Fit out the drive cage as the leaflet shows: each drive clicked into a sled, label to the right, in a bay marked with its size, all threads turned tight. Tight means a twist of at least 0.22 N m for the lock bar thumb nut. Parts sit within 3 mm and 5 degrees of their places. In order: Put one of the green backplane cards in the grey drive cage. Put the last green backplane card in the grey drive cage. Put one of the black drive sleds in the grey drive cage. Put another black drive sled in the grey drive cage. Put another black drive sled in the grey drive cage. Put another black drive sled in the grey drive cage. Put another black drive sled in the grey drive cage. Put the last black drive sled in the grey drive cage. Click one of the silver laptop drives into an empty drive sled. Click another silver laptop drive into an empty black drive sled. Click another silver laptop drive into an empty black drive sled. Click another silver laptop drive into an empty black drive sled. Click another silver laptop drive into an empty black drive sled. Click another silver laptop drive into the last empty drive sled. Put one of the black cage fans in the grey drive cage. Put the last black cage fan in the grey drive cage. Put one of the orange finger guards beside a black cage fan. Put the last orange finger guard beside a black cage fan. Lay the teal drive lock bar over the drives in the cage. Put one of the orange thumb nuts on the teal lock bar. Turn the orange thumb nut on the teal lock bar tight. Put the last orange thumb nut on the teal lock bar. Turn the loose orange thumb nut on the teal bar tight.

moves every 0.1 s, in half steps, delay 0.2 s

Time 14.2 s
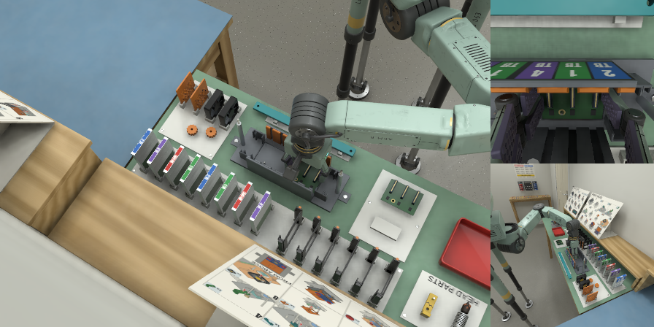C566 R510781366500600500585500448066e600718358

R500430500
R500408500
R500394500
R502398499
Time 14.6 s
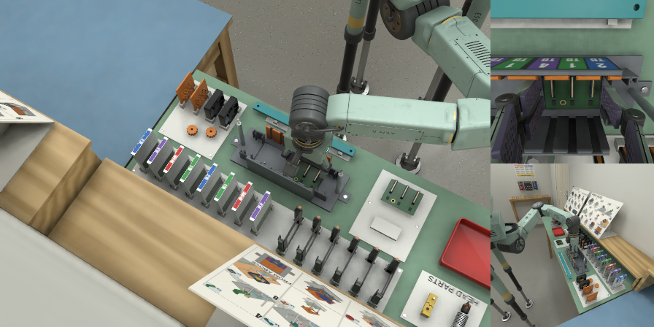C566 R510773366500600500585500448066e600714359

R508412497500506500500e499476510
R516436494500516500512e506492506
R536464488502540499500
R554490483502560499500
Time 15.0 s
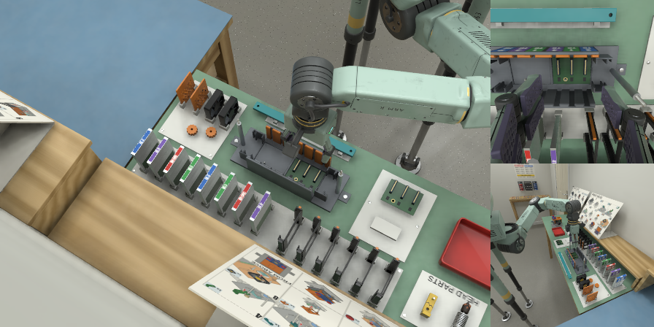C566 R511751366500600499584500446066e600705362

R557500481500572500500e548528511
R555502482500574500500e549512520
R550500486499574498500e545500525
R546500486499574498500e541496526
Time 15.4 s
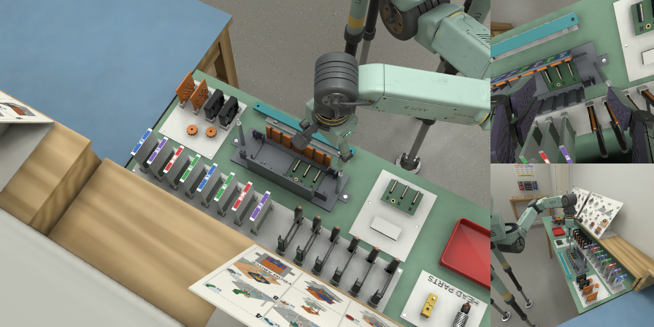C566 R521746363499600500556500417078e608710364

R543502486500574500500e537502523
R542504487500572500500e538500525
R540508488500574500500e537500526
R538512489500576500500e533504524
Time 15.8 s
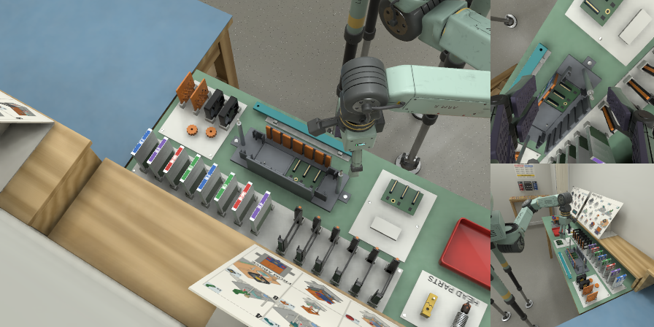C566 R531747360500600500503500400078e618711369

R536516488500574500500e531502525
R534518490500572500500e529508522
R532522491499572498500e526506521
R532528491499576498500e528502524
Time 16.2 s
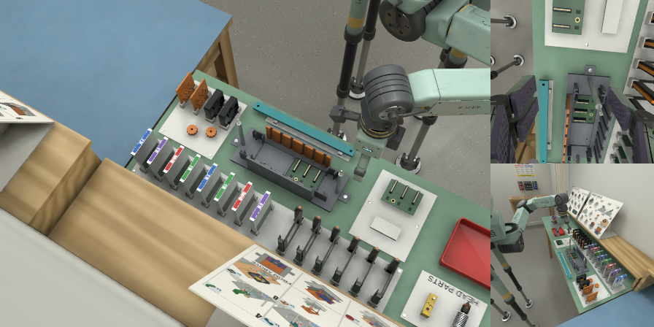C566 R540749357499600500449500414078e626712375

R531530492500574500500e526510521
R531530492500574500500e525514519
R532532491500572500500e526516521
R534532490500572500500e523510523
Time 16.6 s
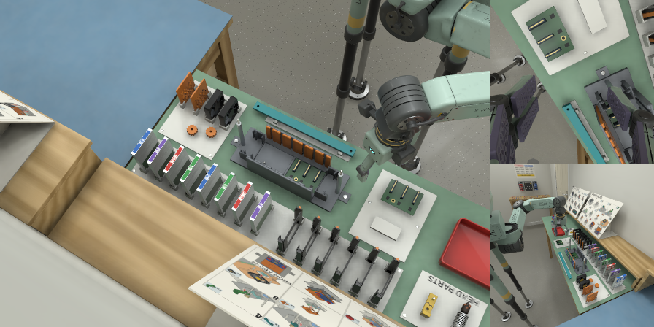C566 R547755356500600500411500454078e632714380

R534536490500572500500e524516522
R537538490500574500500e525530519
R540544488500574500500e527522526
R539546486500566500500e527524526
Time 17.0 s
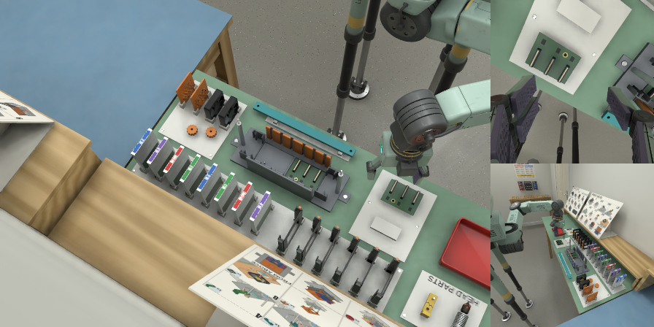C566 R554762353500600500400500507078e638717385

R526542492499542498500
R513536498499516498500
R504518499
R502506499500500500500
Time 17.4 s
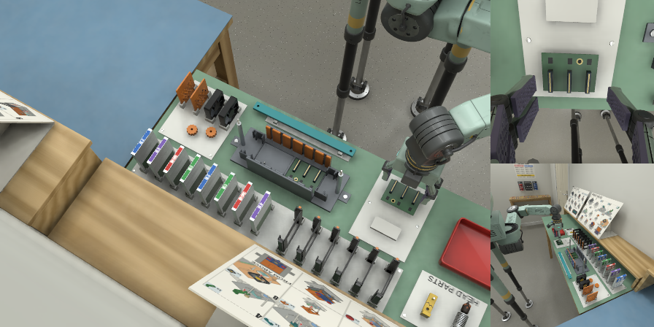C566 R562772351500600501414500551078e643724389

hold
hold
R500510500
R500520500
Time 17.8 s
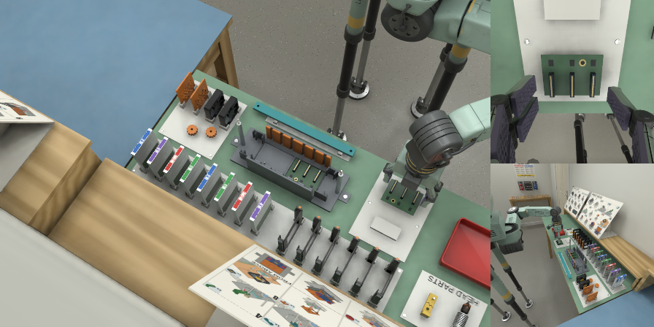C566 R563775351500600500415500552078e643725389

R500526500
R500524500
R500514500
hold
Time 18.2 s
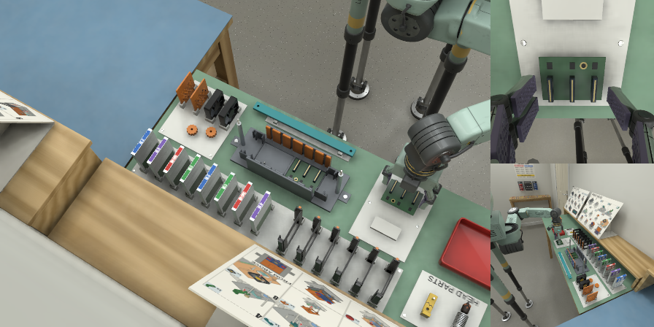C566 R563778351500600500415500552078e644727389

hold
R500500500498500501460
R500500500500500500460
R500500500500500500460
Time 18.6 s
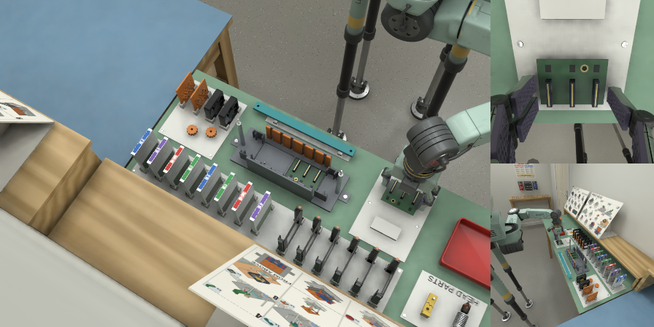C566 R563780351500600500415500552078e644728389

R500500500500500500460
R500500500500500500460
R500500500500500500490
R500500500500500500490
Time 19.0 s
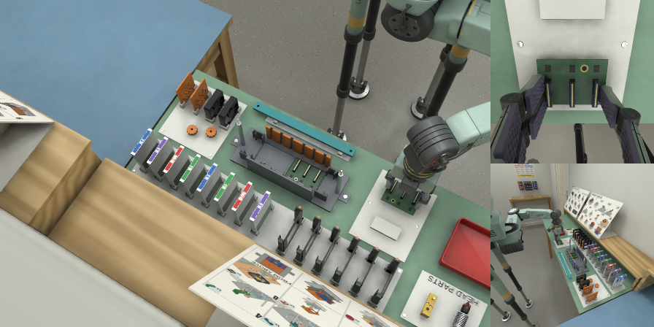C566 R563780351500600500415500552058e644728389

R500500500500500500490
hold
hold
hold
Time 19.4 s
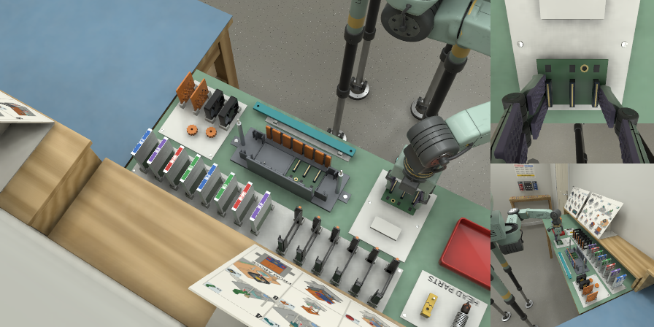C566 R563780351500600500415500552057e644728389

hold
R498482501
R492458503
R475434509
R458418516
R450412519
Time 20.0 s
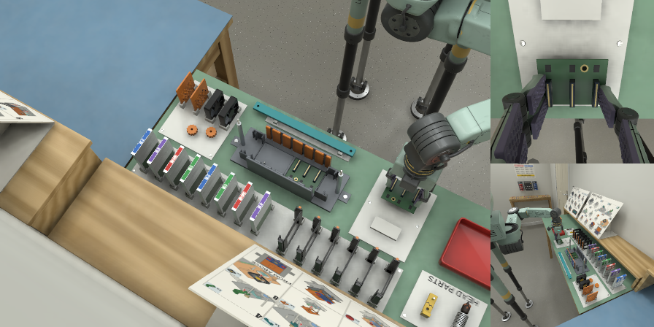C566 R562776351500600500415500552057e643726389

R446410519
R441414523e452438474
R435424524e446438476
R422450530e438448469
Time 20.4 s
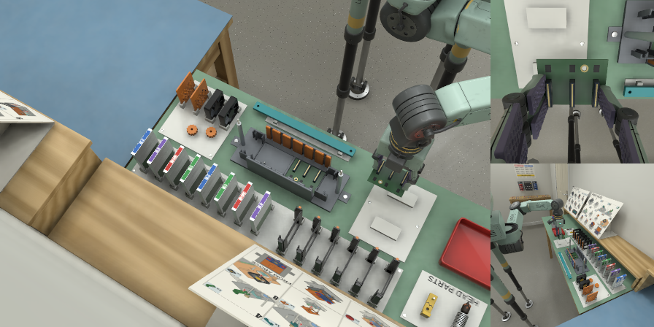C566 R552757355500600500415500552057e636714383

R410478534e430458463
R402498536e421470457
R403508538e415500444
R403522538e412510443
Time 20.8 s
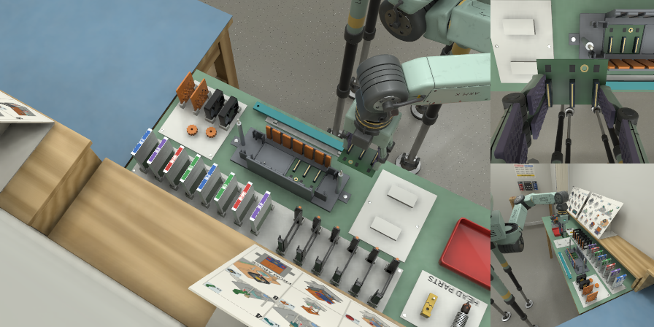C566 R534745361500600500415500552057e622702376

R406538536e409520446
R410548534e408530448
R411552533e410524459
R422552530
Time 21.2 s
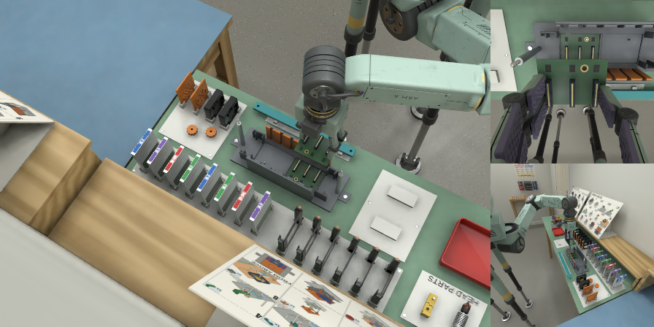C566 R514750369501600500415501552057e602702364

R434552527
R455552515
R478552507
R494550502
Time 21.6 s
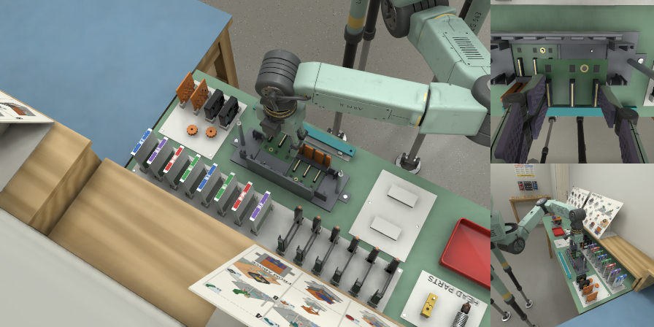C566 R496761376501600500415500552057e584706357

R500550500
R500546500
R500536500
R500520500
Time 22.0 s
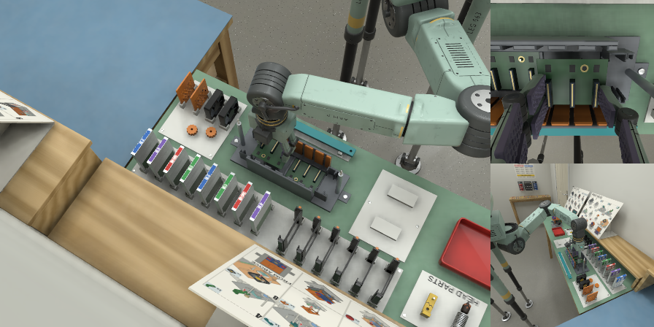C566 R493772377500600500415500552057e581711355

hold
R502500499
hold
hold
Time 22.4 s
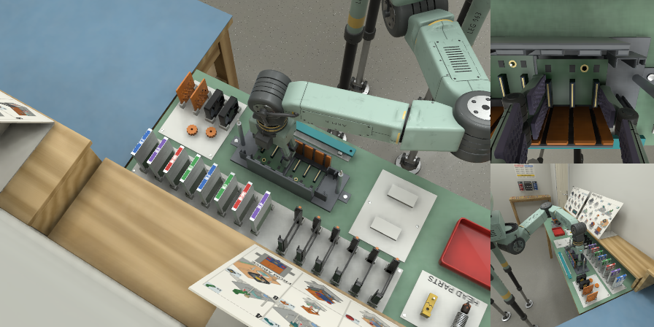C566 R493777377500600500415500552057e581713354

hold
R500508500
R499516498
R499518498
R500516500
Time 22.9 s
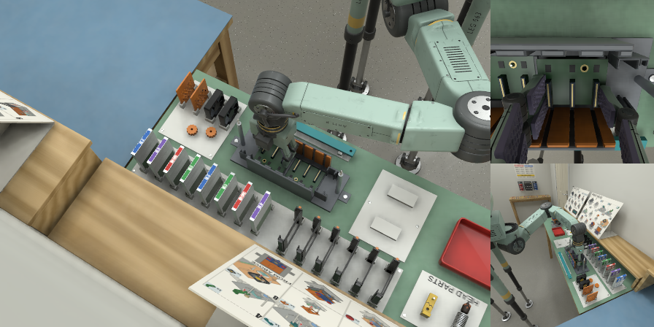C566 R493779377500600500415500552057e581713354

R501510502
hold
hold
R500504500500500500510
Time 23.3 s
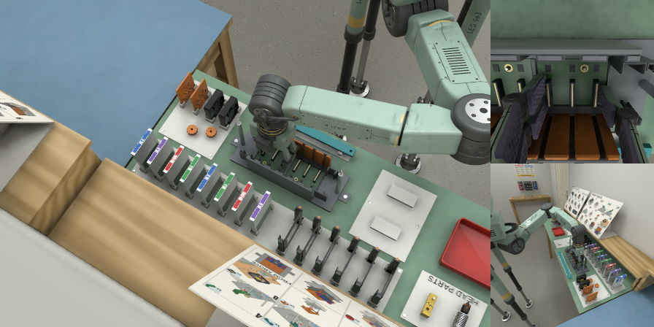C566 R493781377500600500415500552057e580715354

R500504500500500500509
hold
hold
hold
hold
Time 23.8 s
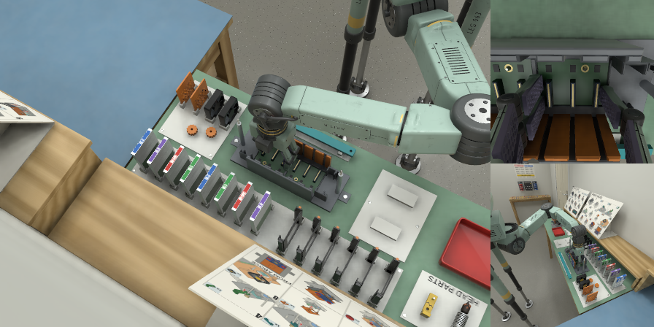C566 R493781377500600500415500552067e580715354

hold
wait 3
R500480500
R500454500
R502426496
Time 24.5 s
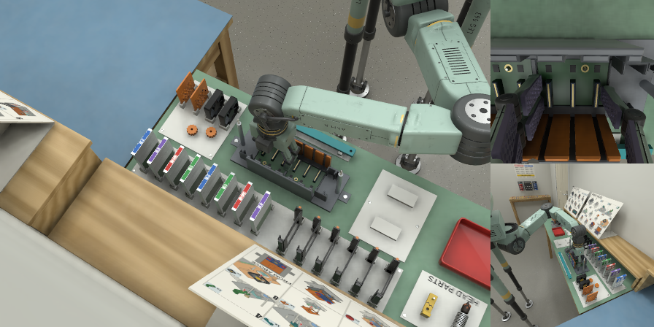C566 R493781377500600500415500552066e580715354

R503408486
R506418455
R511442423502500499460
R516458401502500499460
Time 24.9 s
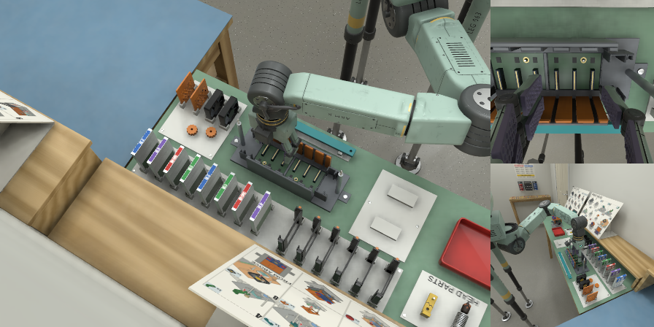C566 R493766375500600500415500552066e582709356

R517466395500500500460
R517474385497500499460e511500502
R517488388497500499466e506502501
R517500392
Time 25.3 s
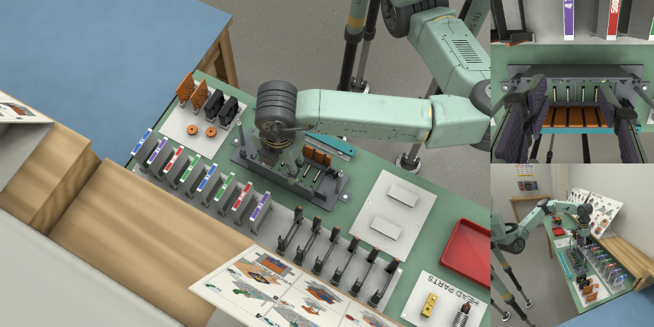C566 R497755356500600501415499552052e586708357

R515508404
R510522438
R504530471
R501524490
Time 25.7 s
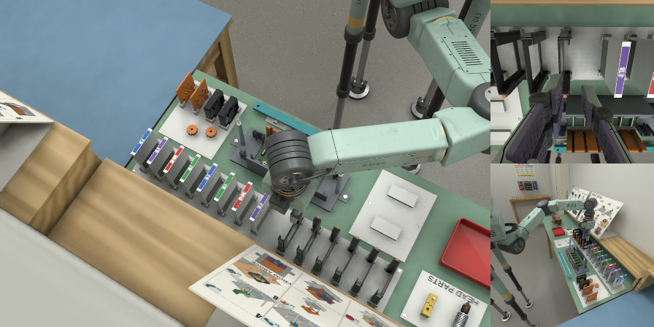C566 R500754333500600501415500552018e586710356

hold
hold
R498500501500500500500
R500502500
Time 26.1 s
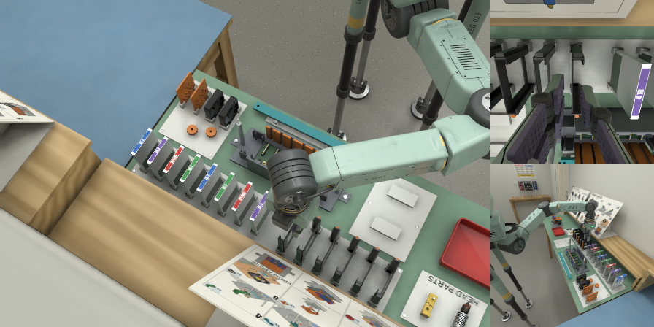C566 R501759329500600500415500552018e586713355

R500514500
R500526500
R500534500500498500500
R501532502
R500518500
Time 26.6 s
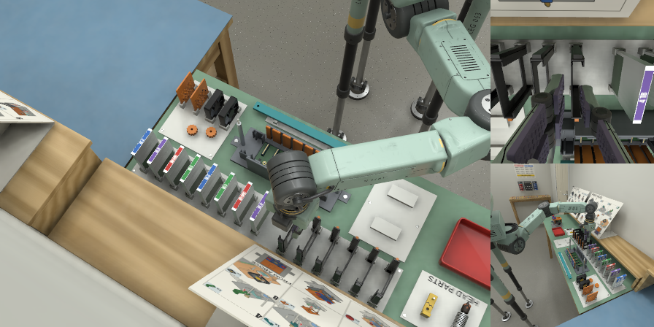C566 R501762329500600500415500552018e586714355

R500506500
hold
R500500500500500500482
hold
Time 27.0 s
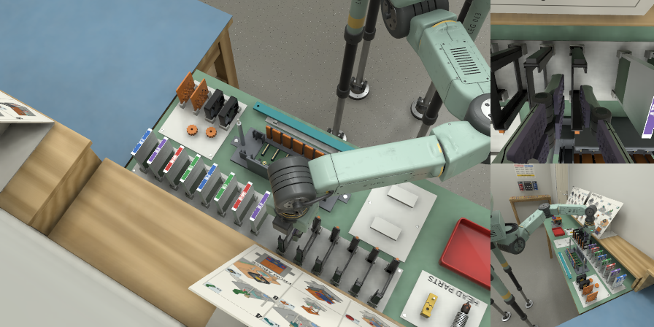C566 R501766329500600500414500552018e587716355

hold
hold
hold
hold
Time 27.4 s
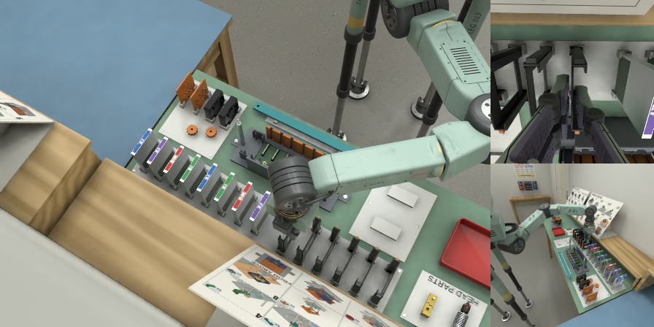C566 R501766329500600500414500552003e587716354

hold
hold
hold
hold
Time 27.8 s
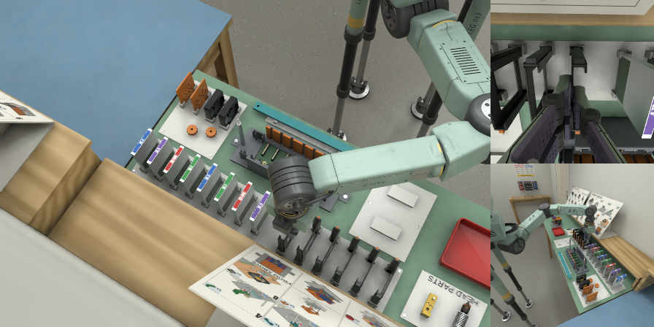C566 R501766329500600500414500552001e587716355

R500486500
R499470503
R497452507
R496438515
R490428535
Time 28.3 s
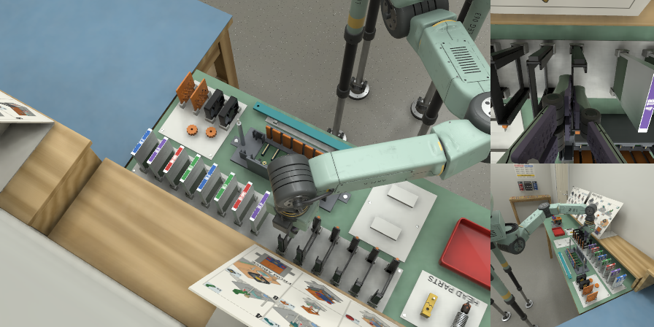C566 R501763329500600500414500552001e587714355

R486420555
R481418565
R480426571
R478452582
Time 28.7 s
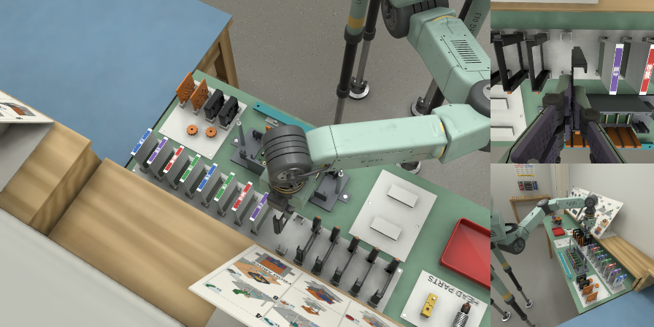C566 R499748337500600500414500552001e585707357

R475482593e486474512
R473508600e486482507
R474526599e476508492
R473534593503502501500e469528482
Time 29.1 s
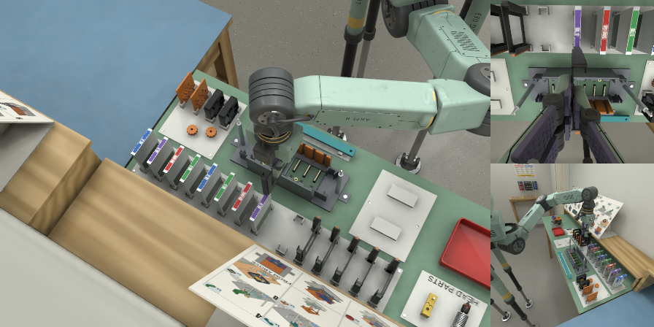C566 R494737354500600499414501552001e581699360

R477536578e471522488
R487536549e484512494
R495532525e494512494
R497518507
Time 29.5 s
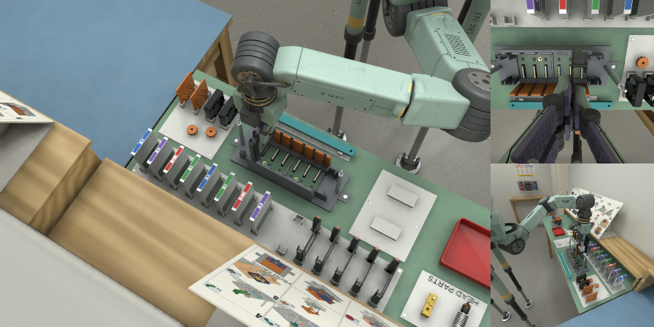C566 R488743374500600500415500552001e575701359

hold
R500500500
hold
hold
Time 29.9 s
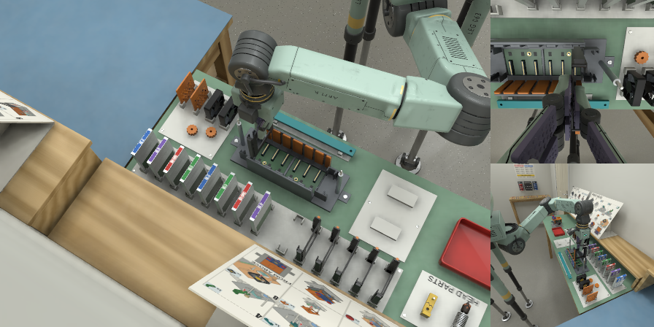C566 R487748377500600500415500552001e574703358

hold
R499508498
R499514498
R500520500
R501526502
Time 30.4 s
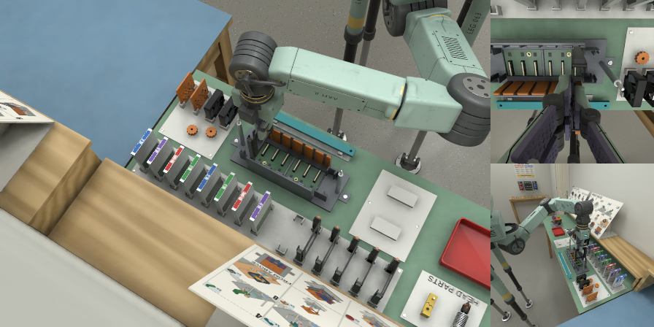C566 R487749377500600500415500552001e574703358

R500538500
R500548500
R500546500
R500540500
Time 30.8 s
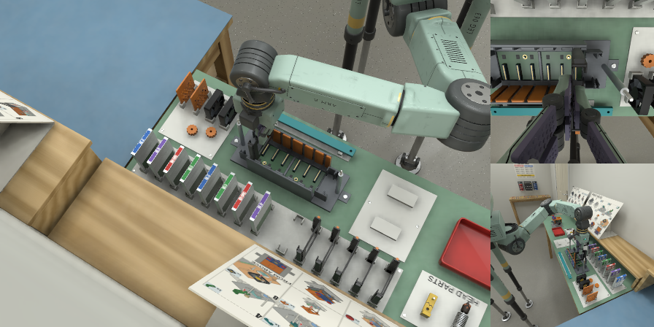C566 R487756377500600500415500552001e574706356

R500532500
R500520500
R500510500
hold
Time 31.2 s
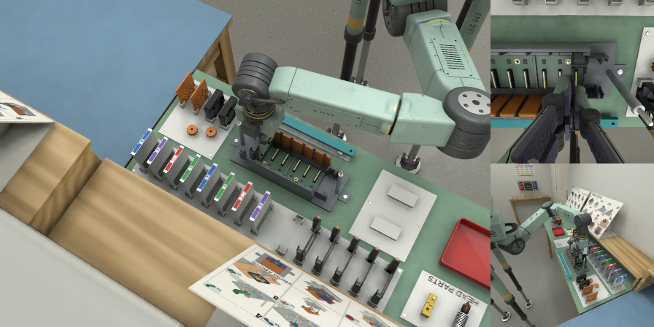C566 R487764377500600500415500552001e575710355

hold
R500504500499500498510
R500504500499500498508
R500504500500500500500
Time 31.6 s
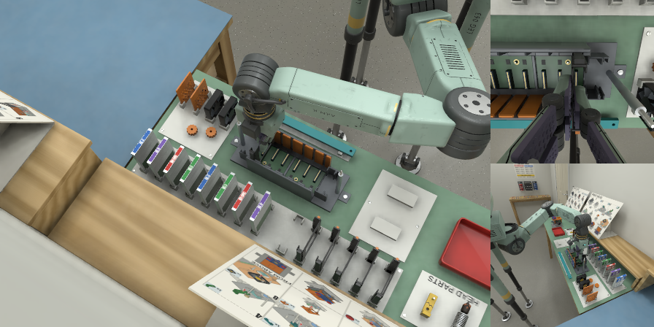C566 R487764377500600500415500552001e575710355

R500500500
hold
hold
hold
R500484500
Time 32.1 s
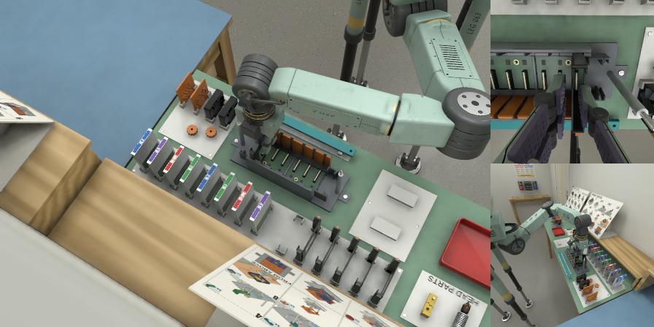C566 R487765377500600500415500552014e574710355

R502468499
R503456493
R507454481500500500504
R519468453
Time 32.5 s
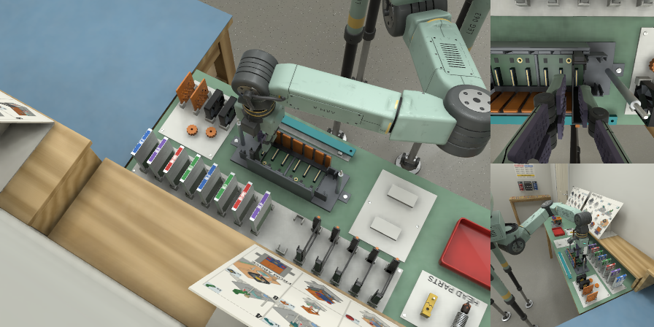C566 R488760377500600500415500552014e575709355

R532484426
R537494408
R538498402
R540498401
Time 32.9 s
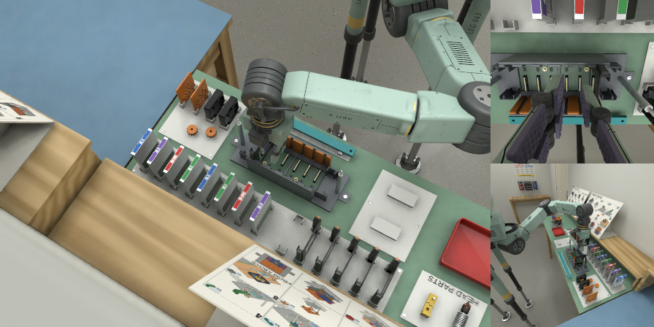C566 R493754365500600500415500552018e580708356

R541500403
R540502404
R540504404e521504503
R537506411
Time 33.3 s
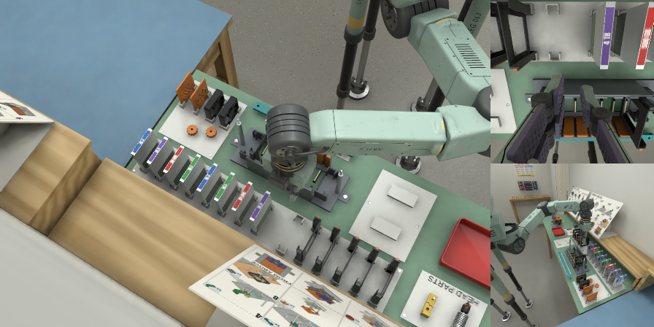C566 R502754343500600501415500552018e588712356

R533510420
R521520448
R509526474
R502518492
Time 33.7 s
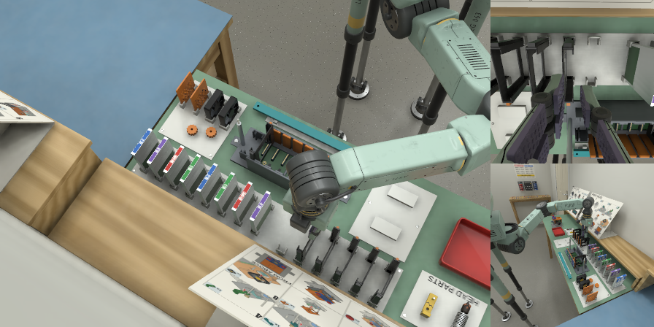C566 R510756325500600501415500552018e592714356

hold
hold
hold
R500514500
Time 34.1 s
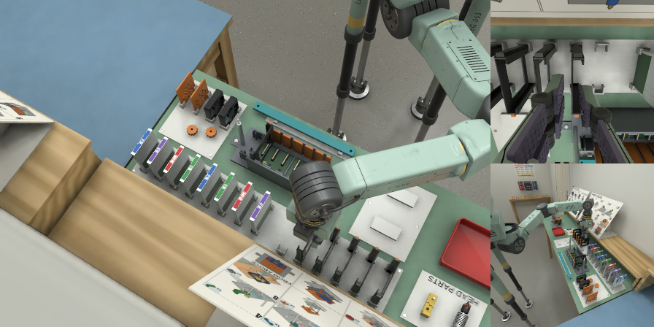C566 R510759323500600500415500552018e592716356

R500530500
R500536500
R500532500
R501520502
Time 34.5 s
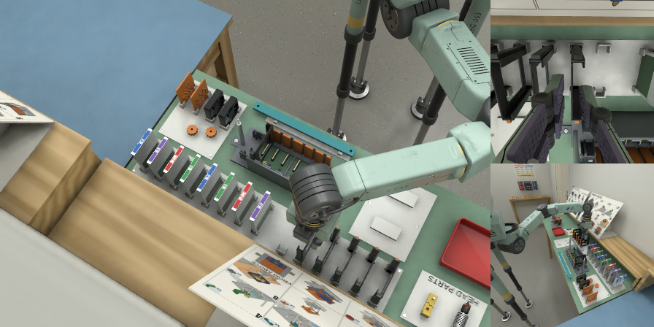C566 R510763323500600500415500552018e593718355

hold
hold
R500498500498500501482
hold
